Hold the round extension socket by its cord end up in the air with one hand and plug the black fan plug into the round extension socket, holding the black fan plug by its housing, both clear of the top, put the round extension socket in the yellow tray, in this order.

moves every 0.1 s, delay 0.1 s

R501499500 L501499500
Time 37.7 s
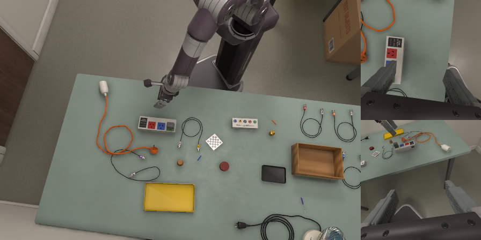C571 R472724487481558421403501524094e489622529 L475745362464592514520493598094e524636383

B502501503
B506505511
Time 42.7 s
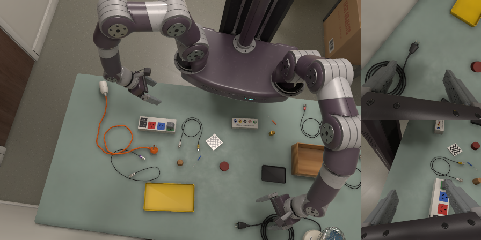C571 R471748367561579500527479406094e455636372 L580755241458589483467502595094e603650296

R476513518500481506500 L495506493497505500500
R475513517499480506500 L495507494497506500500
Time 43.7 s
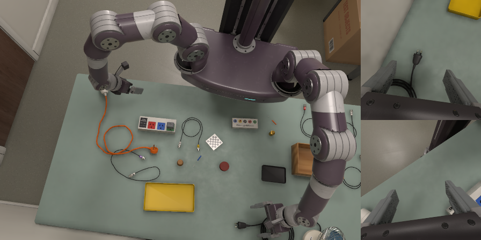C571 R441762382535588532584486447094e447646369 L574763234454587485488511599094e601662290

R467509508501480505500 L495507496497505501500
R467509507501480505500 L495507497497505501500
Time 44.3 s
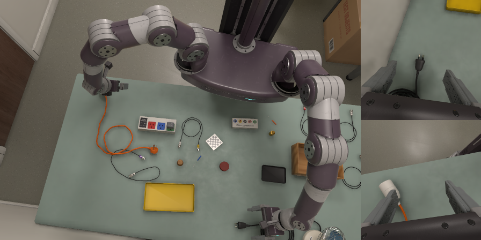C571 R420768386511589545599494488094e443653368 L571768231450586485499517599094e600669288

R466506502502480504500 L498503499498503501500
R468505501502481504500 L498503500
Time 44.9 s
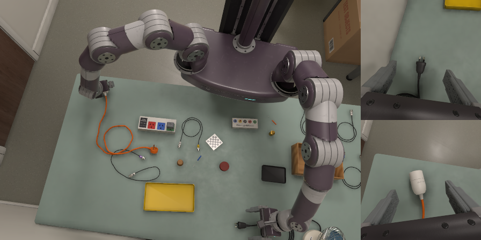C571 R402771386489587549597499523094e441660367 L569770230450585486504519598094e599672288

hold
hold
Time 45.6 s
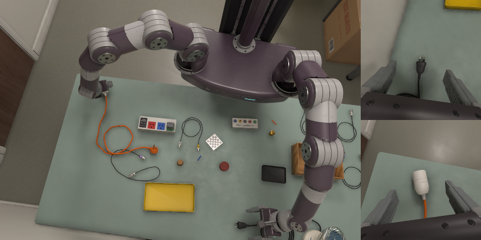C571 R401771386488587548597499525094e441661367 L569770230450585486504519598094e599672288

R502498501
L501499501
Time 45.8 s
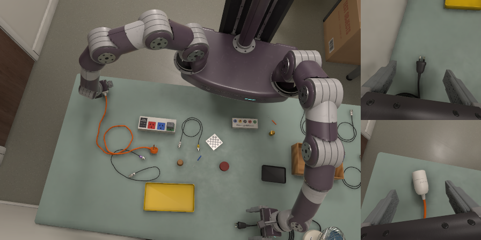C571 R401771386488587548597499525094e441660367 L570770230450585486504519598094e599672288

hold
R501500501500500501494 L501500501500500500492
R501503501 L500504501
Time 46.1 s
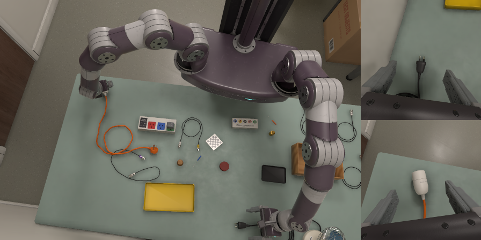C571 R401771386488587548597499525094e441660367 L570770230450585486504519598094e599672288

R500509502500499500481 L498509500500500501480
R500518504500497500500 L496519498
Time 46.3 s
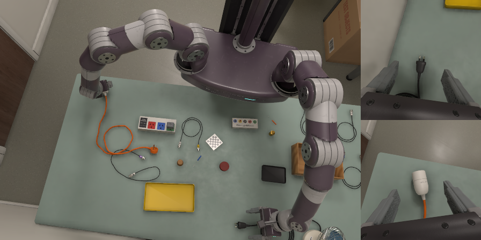C571 R401772387487587548597500525088e441661367 L570771230450585486504519598086e599673288

R499525505500497500491 L495526497499500500488
R499525505500497500500 L495527498
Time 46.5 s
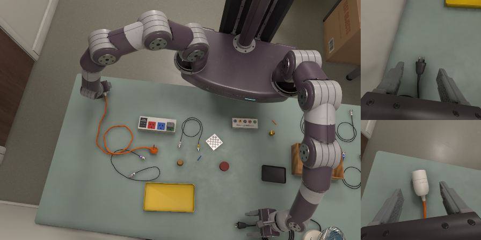C571 R401775387487587548596500527073e440664367 L569774230449585486504519598066e599677287

R499521504500498500495 L496522499500499500494
R500517503 L497518499
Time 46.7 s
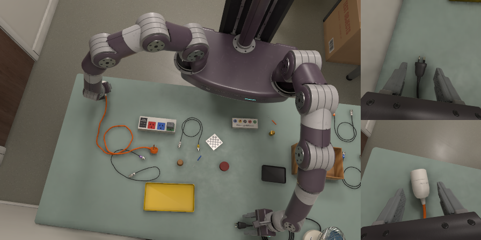C571 R401781388486587548596499529064e439669367 L567781229450585486504519598054e598682286

R500514503500499501497 L498516500499499500497
R500512503 L498513499499500500500
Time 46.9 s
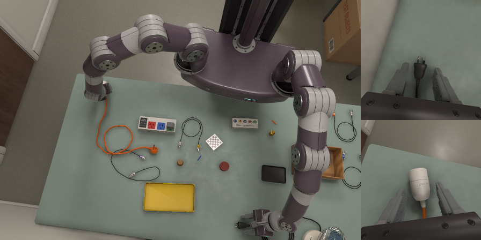C571 R400785389486587548596499529059e438673368 L566785229450585486503518598048e597687286

R500510503 L498511500
hold
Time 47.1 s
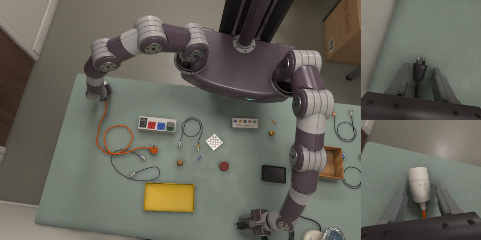C571 R400788389485586548595499530056e438676368 L566788229450585485503519598045e597690286

R501500501 L501501501
hold
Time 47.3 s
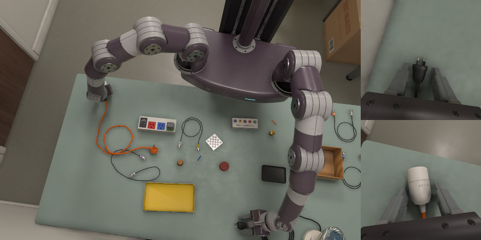C571 R400790390485586548595499530056e438677368 L565789228450585486504519598045e597691286

hold
hold
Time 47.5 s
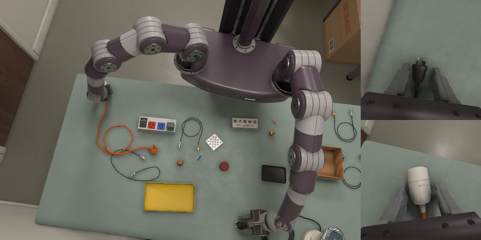C571 R400789390485586548595500530056e438677368 L565789228450585485503519598045e597691286

R501499501500500500460 L501499501500500500460
R501499501500500500460 L501499501500500500460
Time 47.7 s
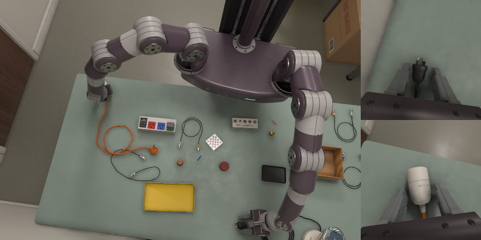C571 R400789390485586548595500530055e438677368 L565789228450585485503519598045e597691286

R501499501500500500460 L501499500500500500460
hold
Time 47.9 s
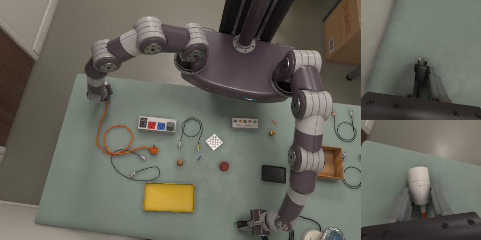C571 R400790390485586548595499530039e438677368 L566789229450585485503519598026e597691286

R501496500 L501497500
R501492500 L501493501
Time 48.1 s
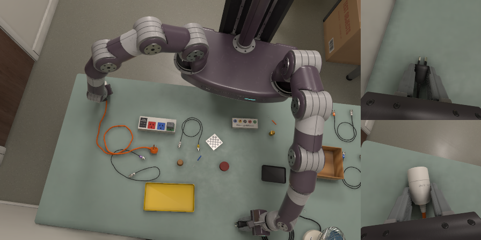C571 R400790390485586548595499530039e438677368 L566789228450585485503519598026e597691286

R501485500 L501485501
R501476501 L501476501
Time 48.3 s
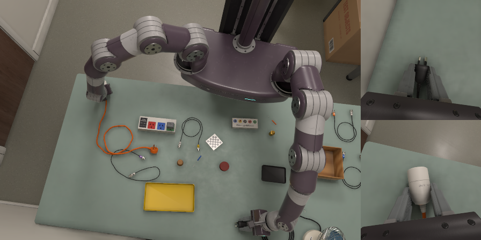C571 R400788390485586548595500530039e438676368 L566787228450585485503519598026e597690286

R501470501 L501470501
R501468501 L501468500
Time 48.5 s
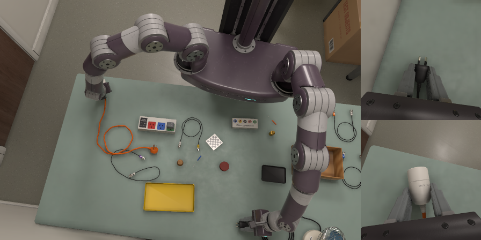C571 R400782390485586548595500530039e438671368 L566782228450585485503519598026e597685286

R501472501 L501472501
R501480501 L500481501
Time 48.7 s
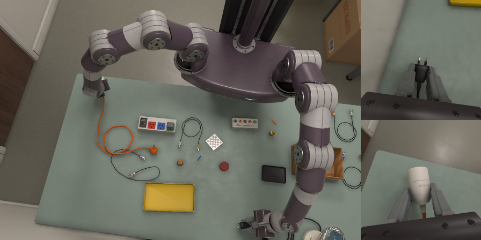C571 R400776390485586548595500530039e439666369 L566776228450585485503519598026e597679287

R501489501 L500489501
R501495500
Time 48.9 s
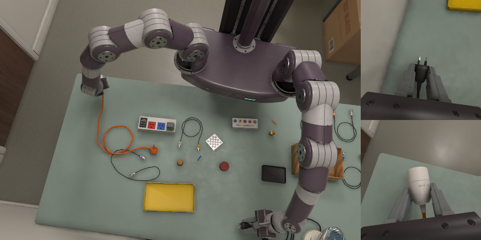C571 R400772390485586548595500530039e440662369 L565772229450585485503519598026e597675287

hold
hold
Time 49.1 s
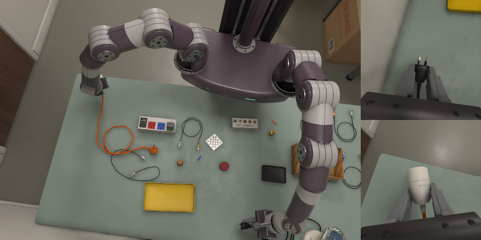C571 R400772390485586548595499530039e440661369 L565772229450585485503519598026e597675287

hold
hold
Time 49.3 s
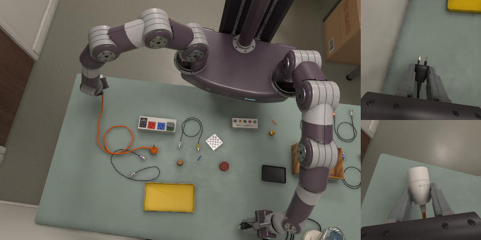C571 R400772390485586548595499530039e440661369 L565772228450585485503519598026e597675287

hold
hold
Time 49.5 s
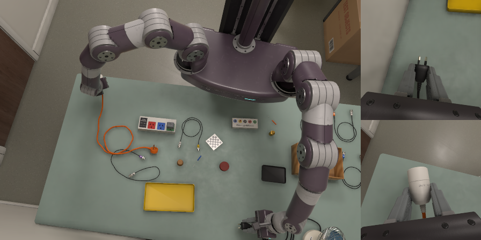C571 R400772390485586548595499530039e440661369 L565772229450585485503519598026e597675287

hold
hold
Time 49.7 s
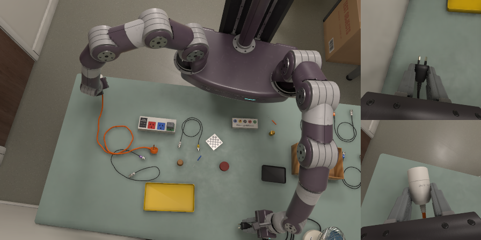C571 R400772390485586548595499530039e440661369 L565772229450585485503519598013e597675287

hold
hold
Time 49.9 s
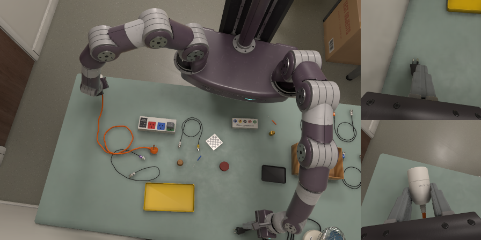C571 R400772390485586548595499530039e440661369 L565772229450585485503519598000e597675287

hold
hold
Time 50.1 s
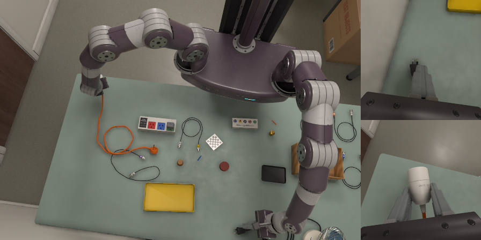C571 R400772390485586548595499530039e440661369 L565772229450585485503519598000e597675287

hold
hold
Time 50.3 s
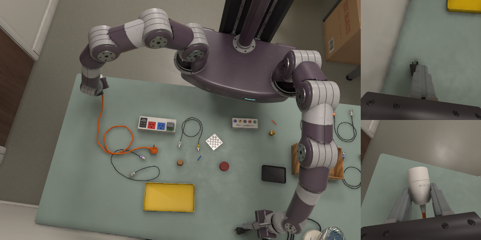C571 R400772390485586548595499530039e440661369 L565772229450585485503519598000e597675287

hold
hold
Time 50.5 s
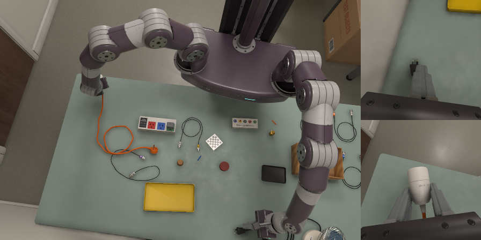C571 R400772390485586548595499530039e440661369 L565772229450585485503519598000e597675287

hold
hold
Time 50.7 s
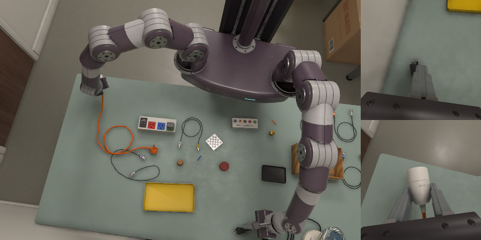C571 R400772390485586548595499530039e440661369 L565772229450585485503519598000e597675287

hold
hold
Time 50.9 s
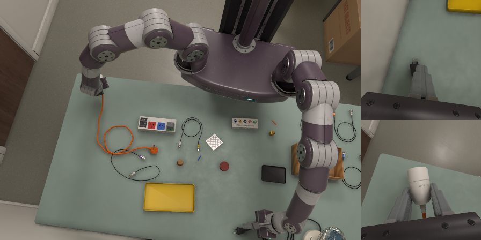C571 R400772390485586548595499530039e440661369 L565772229450585485503519598000e597675287

hold
hold
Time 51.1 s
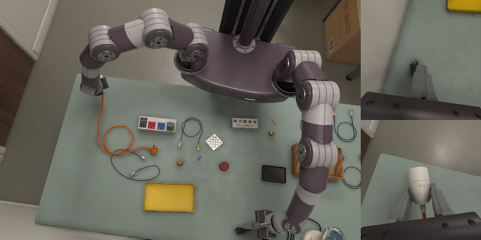C571 R400772390485586548595499530039e440661369 L565772229450585485503519598000e597675287

hold
hold
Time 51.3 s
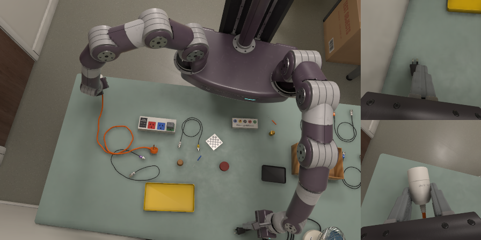C571 R400772390485586548595499530039e440661369 L565772229450585485503519598000e597675287

hold
hold
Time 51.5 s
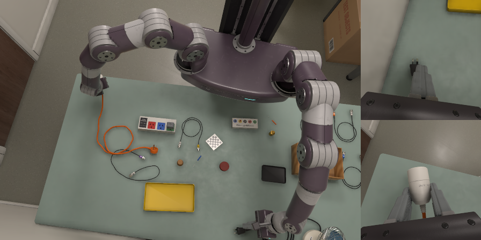C571 R400772390485586548595499530039e440661369 L565772229450585485503519598000e597675287

hold
hold
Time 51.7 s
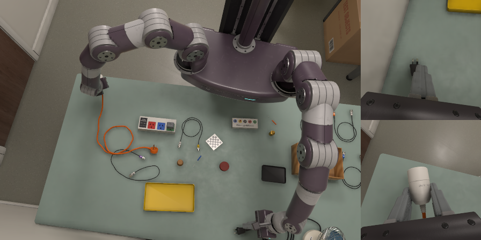C571 R400772390485586548595499530039e440661369 L565772229450585485503519598000e597675287

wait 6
L502500499501499500510
L503501497502497501535
L503503495504495501500
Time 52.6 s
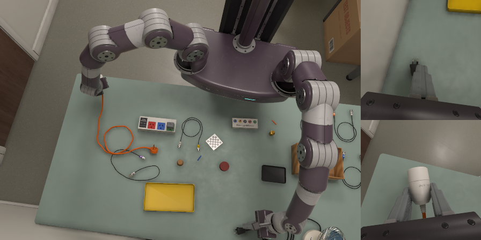C571 R400772390485586548595499530039e440661369 L565772228450585486503518598000e597675287

L504505493505494500532
L504506493506493500500
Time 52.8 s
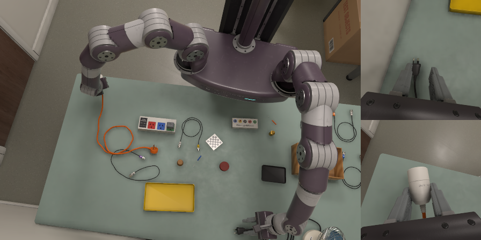C571 R400772390485586548595499530039e440661369 L566773227450585486499515599035e597677286

L504505493506493500510
L504503495505494501500
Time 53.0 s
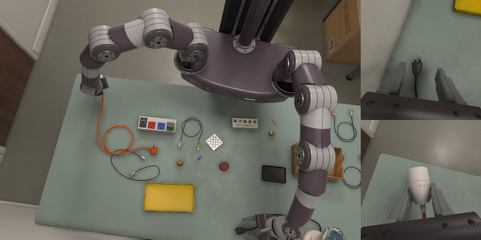C571 R400772390485586548595499530039e440661369 L567774225451586488494511599060e597679285

L503502496503496501500
hold
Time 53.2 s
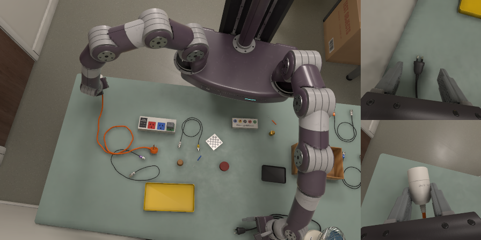C571 R400772389485586548595499530039e440661369 L567775224451586489490507599070e598682285

hold
hold
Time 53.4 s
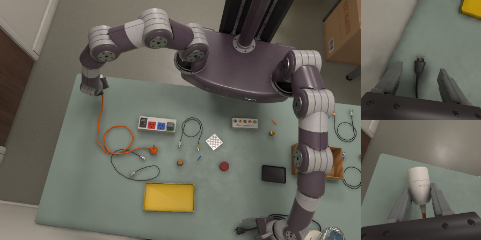C571 R400772390485586548595499530039e440661369 L568776224451586490488505599070e598683284

L501499501500500500500
L501500501500500500494
L500505500
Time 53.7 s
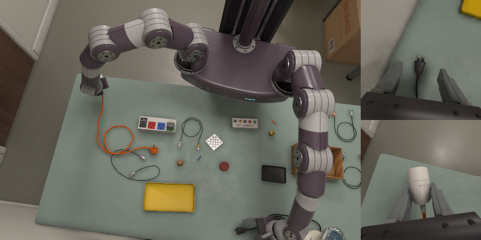C571 R400772390485586548595499530039e440661369 L568775224451586490488505599070e598683284

L498511500500500500489
L497519501
